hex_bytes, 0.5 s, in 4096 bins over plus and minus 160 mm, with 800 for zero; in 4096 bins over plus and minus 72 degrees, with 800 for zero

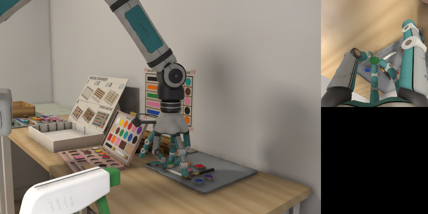R 32 285 825, 1 100 0, 77 0 63, 24, tips 0 -20 146, 95 -31 143, 12 16 146, -12 17 146, -95 -31 142. Base. Camera 347, 0 15 99, 100 -2 0

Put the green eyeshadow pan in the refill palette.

D964387FC7FB7FEA9BF01800800800800800800800800800800800800800800800800800800
